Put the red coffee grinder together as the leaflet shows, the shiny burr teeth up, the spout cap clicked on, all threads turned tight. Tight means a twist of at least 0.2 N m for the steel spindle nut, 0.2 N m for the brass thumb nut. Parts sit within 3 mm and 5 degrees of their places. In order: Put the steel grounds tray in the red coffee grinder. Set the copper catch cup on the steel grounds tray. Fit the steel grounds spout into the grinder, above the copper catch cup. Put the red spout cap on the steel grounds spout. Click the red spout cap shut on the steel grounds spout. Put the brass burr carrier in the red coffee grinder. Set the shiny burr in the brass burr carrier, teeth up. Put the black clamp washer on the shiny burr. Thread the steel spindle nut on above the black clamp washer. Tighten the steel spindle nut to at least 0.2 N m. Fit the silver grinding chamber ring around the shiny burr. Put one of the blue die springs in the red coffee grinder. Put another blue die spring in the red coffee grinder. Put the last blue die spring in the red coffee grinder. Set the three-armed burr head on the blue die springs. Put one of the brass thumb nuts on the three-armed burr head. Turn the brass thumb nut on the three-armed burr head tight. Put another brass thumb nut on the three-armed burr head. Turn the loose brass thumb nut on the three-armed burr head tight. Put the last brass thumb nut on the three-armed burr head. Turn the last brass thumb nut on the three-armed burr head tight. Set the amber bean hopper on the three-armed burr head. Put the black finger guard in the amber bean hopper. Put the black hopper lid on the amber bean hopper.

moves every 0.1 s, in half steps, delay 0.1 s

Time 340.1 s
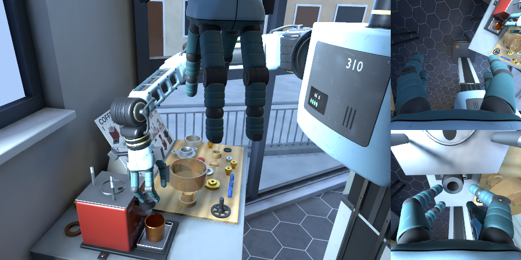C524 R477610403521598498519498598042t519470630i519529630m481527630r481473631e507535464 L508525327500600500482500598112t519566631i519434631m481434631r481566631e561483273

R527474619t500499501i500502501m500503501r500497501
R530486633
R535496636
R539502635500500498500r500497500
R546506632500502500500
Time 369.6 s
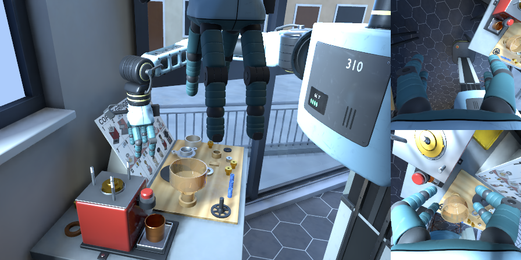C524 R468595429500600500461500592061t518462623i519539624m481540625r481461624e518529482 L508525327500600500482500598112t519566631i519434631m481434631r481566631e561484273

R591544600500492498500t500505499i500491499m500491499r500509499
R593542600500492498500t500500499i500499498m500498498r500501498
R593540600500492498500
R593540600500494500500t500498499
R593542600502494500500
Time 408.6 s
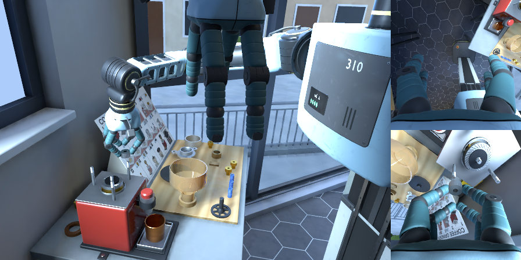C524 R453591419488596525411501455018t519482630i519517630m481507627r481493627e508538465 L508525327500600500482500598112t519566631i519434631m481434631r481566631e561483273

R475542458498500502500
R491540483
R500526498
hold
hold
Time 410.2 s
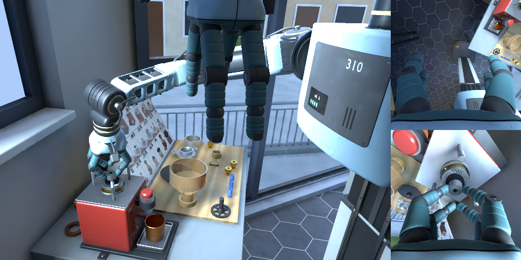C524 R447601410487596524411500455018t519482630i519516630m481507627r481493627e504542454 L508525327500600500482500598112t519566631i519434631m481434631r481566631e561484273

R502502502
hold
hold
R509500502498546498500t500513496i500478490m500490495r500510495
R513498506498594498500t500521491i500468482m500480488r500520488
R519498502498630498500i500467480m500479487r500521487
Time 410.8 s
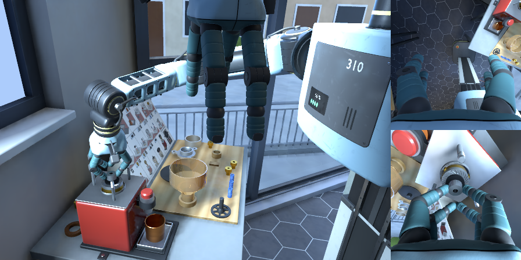C524 R447601410489596524409499459018t519482630i519516630m481506627r481494627e504542454 L508525327500600500482500598112t519566631i519434631m481434631r481566631e561484273

R520498500498642500500t500521491m500480488r500520488
R520498496500644500500t500520491i500469482m500482489r500518489
R519498492500644500500t500520492i500470483m500483490r500517490
R518498488500644500500t500519492i500470484
R516498487500644500500
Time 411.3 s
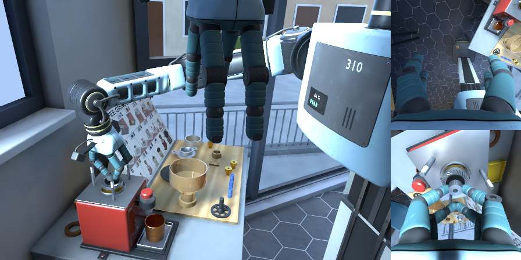C524 R451601410514597521416500555017t518483630i519516630m481505627r481495627e503544447 L508525327500600500482500598112t519566631i519434631m481434631r481566631e561484273

R511498486500644500500t500518493i500471485m500484491r500516491
R507500484500644500500r500515491e510524510
R505498483500644500500
R500498482500644500500t500517493i500472485m500485492r500515492
R497500482500644500500m500486492r500514492
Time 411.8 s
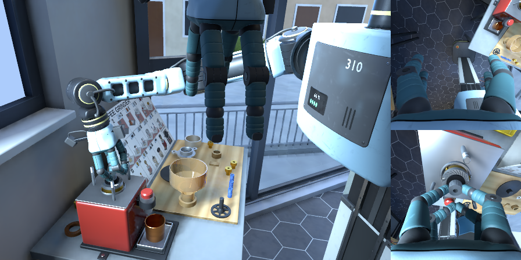C524 R453601406525597498507500600017t518483630i519516630m481505627r481495627e505548448 L508525327500600500482500598112t519566631i519434631m481434631r481566631e561484273

R493498485500644500500i500473486
R489498488500644500500t500516494m500486493r500514493
R488498490500644498500
R487498494498644500500
R485498497498644500500e528530529
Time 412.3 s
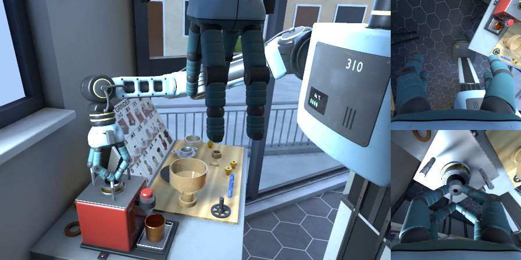C524 R451601403511597478590500544017t518483631i519516630m481506627r481495627e509553457 L508525327500600500482500598112t519566631i519434631m481434631r481566631e561484273

R484498501498644500500t501515494i500474487m500488493r500512493
R485500505498644500500i500475488
R487500509498644500500t500514495i500476489m500489494r500511494
R488500513498646500500
R491500514498646500500
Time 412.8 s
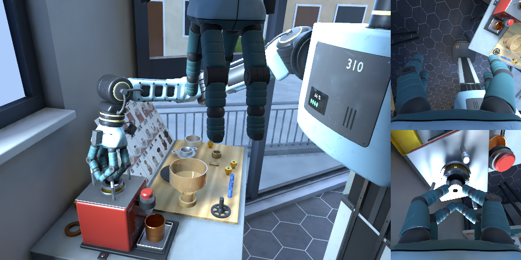C524 R447601403485597479582500443017t519483631i519516630m481506627r481495627e514559462 L508525327500600500482500598112t519566631i519434631m481434631r481566631e561484273

R493500516500646500500t500511496i500482492m500492496r500508496
R497500517500644500500t500504499i500494498m500497499r500503499
R502500518500638500500t500499500i500501500m500501500r500499500
R502498512500598500500t500497500i500503500m500503500r500497500
Rt500495500i500504500m500504500r500496500
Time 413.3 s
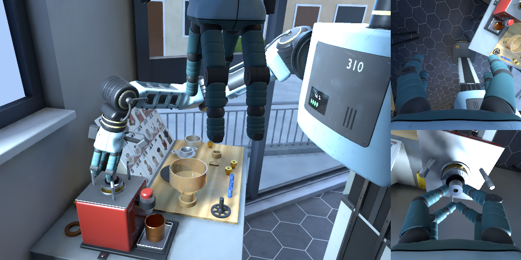C524 R445601406474597500502500400019t518482631i519517631m481506628r481494628e514562457 L508525327500600500482500598112t519566631i519434631m481434631r481566631e561483273

R503498504500518500500
Rt500499500i500501500m500505501r500495501
Rm500508502r500491502
Rm500509502r500491502
R502500500i500501500m500508502r500492502
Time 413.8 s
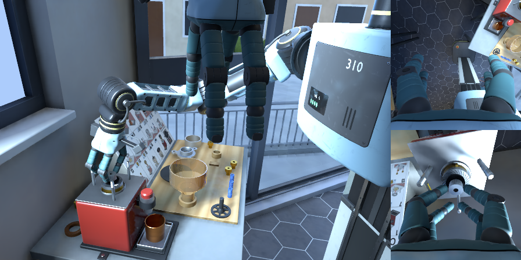C524 R445601408476597508469500405027t518478631i519521631m481512628r481488628e514563454 L508525327500600500482500598112t519566631i519434631m481434631r481566631e561483273

hold
Rm500503501r500497501
R502500502m500502501r500498501
hold
Rt500499500
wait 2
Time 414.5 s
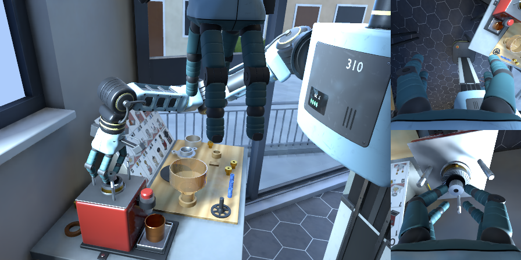C524 R445602408476597508469500405028t518478631i519522631m481522631r481478631e514563454 L508525327500600500482500598112t519566631i519434631m481434631r481566631e561483273

R507490496500484500500
R511482494500462500500
R513478493500422500500
R513480491500388500500
R511486494500366500500
R509492494500358500500e504484532
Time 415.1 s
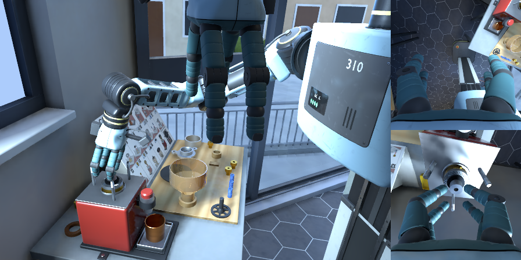C524 R447599406475597499506500400028t518478631i519522631m481522631r481478631e515561459 L508525327500600500482500598112t519566631i519434631m481434631r481566631e561484273

R507496495498354500500
R505498495498354500500
R506498497498352500500
R508498498498354500500
R510498500500352500500
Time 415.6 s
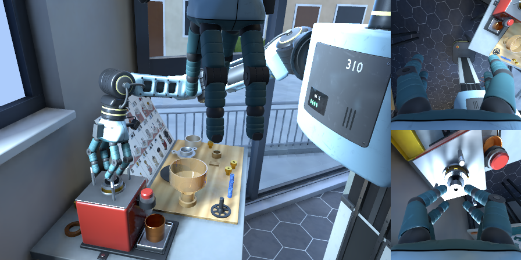C524 R448598405489597477590500456029t518478631i519522631m481522631r481478631e514557464 L508525327500600500482500598112t519566631i519434631m481434631r481566631e561484273

R510496500500354500500
R508496500498352502500
R509496502498354500500
R507498505498352500500
R507498507500352502500
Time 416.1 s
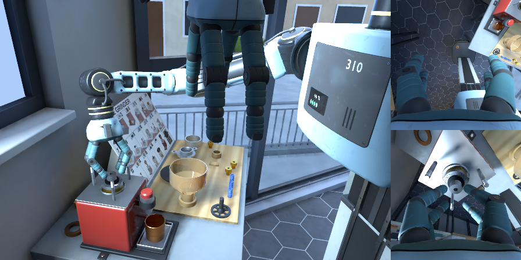C524 R450598405515597479581500558029t518478631i519522631m481522631r481478631e508551456 L508525327500600500482500598112t519566631i519434631m481434631r481566631e561484273

R505498507500352502500
R505498507500354502500
R504496507500354500500
R502498508500354500500
R500498508500354500500
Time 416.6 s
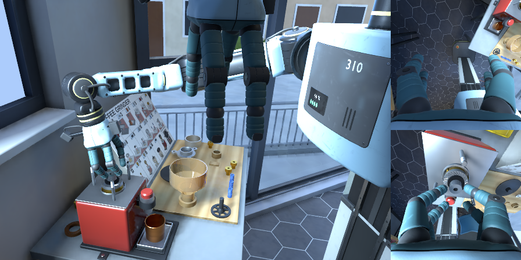C524 R451598407526597503488500599029t518478631i519522631m481522631r481478631e503544445 L508525327500600500482500598112t519566631i519434631m481434631r481566631e561484273

R497498507500354502500e498494498
R497498505500352500500
R497500505500352500500
R495504507500354500500
R496510509500360500500
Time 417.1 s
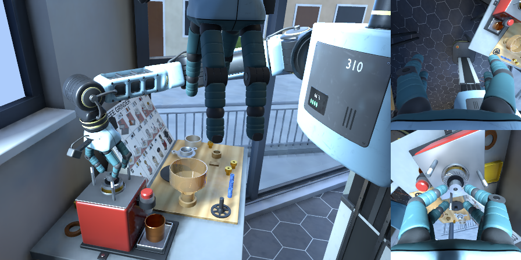C524 R450598408512597523411500546029t518478631i519522631m481522631r481478631e503542446 L508525327500600500482500598112t519566631i519434631m481434631r481566631e561483273

R494516511500384500500
R494520511500416500500t500504500i500496500m500495500r500505500
R496516509500454498500
R499508504500478498500t500504500i500496500m500495500r500505500
Rt500504500i500501500m500497500r500504500
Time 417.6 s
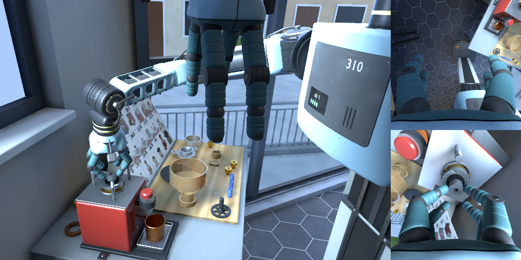C524 R448601410489597523408500460024t518480631i519520631m481519631r481481631e504541454 L508525327500600500482500598112t519566631i519434631m481434631r481566631e561483273

Rt500505498i500491497m500491497r500509497
Rt500517493i500473488m500474487r500525487
Rt500526486i500460475m500463475r500536475
Rt500523488i500463478m500473482r500526482
Rt500517492i500472485m500484490r500516490
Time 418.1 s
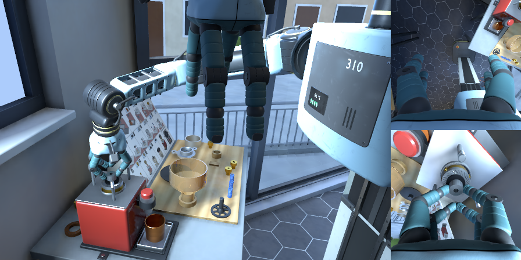C524 R447602410489597523410500457017t518484630i519517630m481505627r481495627e504542455 L508525327500600500482500598112t519566631i519434631m481434631r481566631e561483273

Rt501511496i500481492m500492496r500508496
Rt501508497i500485494m500496498r500504498
R502496502
hold
hold
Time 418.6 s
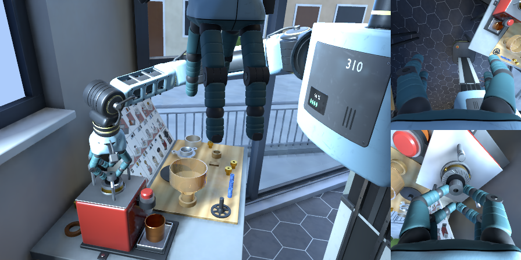C524 R447602410489597523410500457018t519483630i519518630m481506627r481494627e504542455 L508525327500600500482500598112t519566631i519434631m481434631r481566631e561483273

R509496502500548500500
R515496503500596500500i500483493m500494497r500506497
R519496502500630500500
R520496498500640500500t499512495i500479491m500490495r500510495e493516456
R519496494502642502500t499515494i500476489m500486493r500514493e496518460
